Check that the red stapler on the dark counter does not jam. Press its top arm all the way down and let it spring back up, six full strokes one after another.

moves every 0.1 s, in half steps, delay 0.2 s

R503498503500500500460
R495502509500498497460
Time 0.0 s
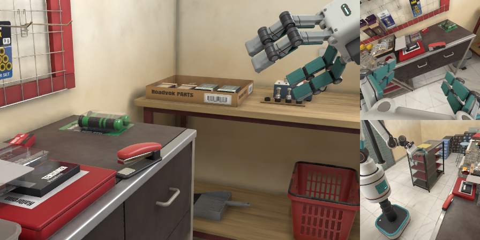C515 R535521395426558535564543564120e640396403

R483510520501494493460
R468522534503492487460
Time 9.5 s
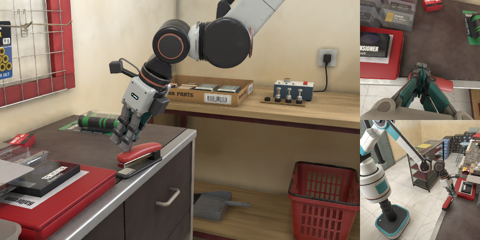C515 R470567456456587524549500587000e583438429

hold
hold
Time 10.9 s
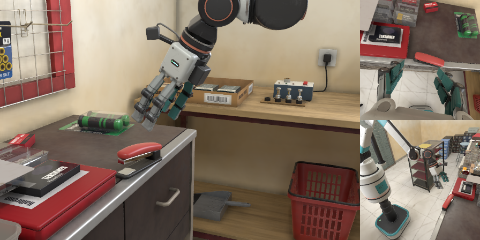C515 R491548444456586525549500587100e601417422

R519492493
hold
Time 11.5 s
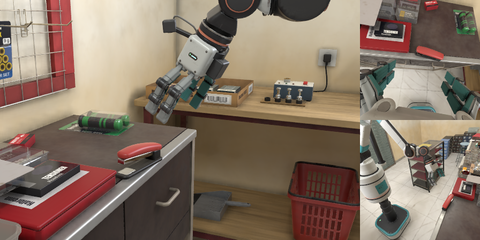C515 R497545440457587524549500587120e607412420

hold
hold
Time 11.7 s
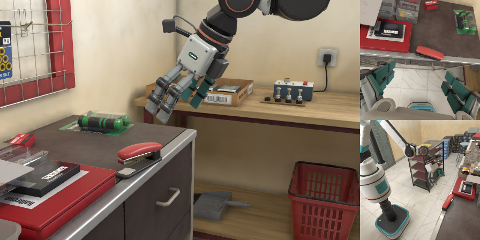C515 R498545440457587524549500587120e607412420

hold
hold
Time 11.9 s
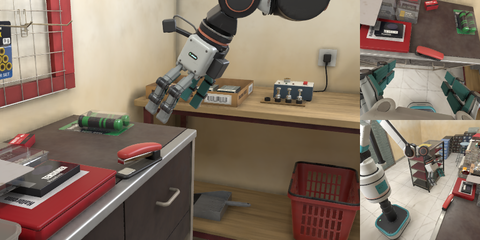C515 R498545440457587524549500587120e607412420

hold
hold
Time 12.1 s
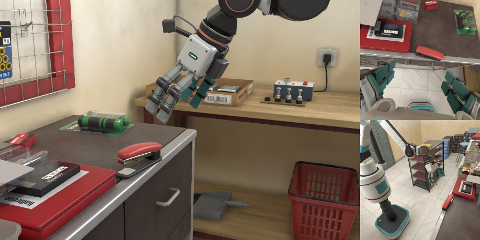C515 R498545440457587524549500587120e607412420

hold
hold
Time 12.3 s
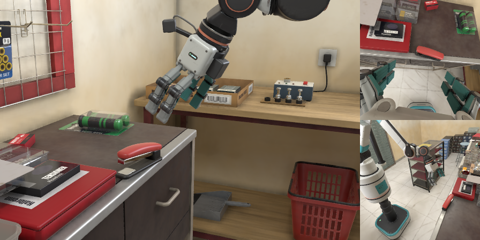C515 R498545440457587524549500587120e607412420

done
